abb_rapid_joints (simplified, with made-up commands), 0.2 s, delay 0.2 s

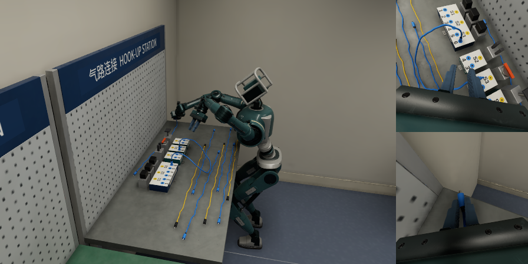R joints 101 17 -124 54 70 -76 -81, 689 -303 48, 39 -61 -69, -83 -55 2, 12. L joints 142 38 -118 116 94 -103 -61, 428 254 234, 36 54 -76, 82 -57 -1, 24. Torso joints 275. Base. Camera 64 2006 1101, 16 -88 -44, -98 -19 3
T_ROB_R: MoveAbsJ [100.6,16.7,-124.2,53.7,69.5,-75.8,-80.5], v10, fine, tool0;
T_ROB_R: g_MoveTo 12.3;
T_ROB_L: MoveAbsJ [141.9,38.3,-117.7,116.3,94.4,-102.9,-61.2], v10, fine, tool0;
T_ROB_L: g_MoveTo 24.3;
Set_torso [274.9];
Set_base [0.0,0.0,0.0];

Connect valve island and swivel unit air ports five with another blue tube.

T_ROB_R: MoveAbsJ [111.1,33.3,-123.4,74.3,65.8,-81.1,-79.8], v500, fine, tool0;
T_ROB_R: g_MoveTo 0.3;
T_ROB_L: MoveAbsJ [142.1,38.2,-117.6,116.2,94.6,-103.0,-61.3], v10, fine, tool0;
Set_torso [273.5];
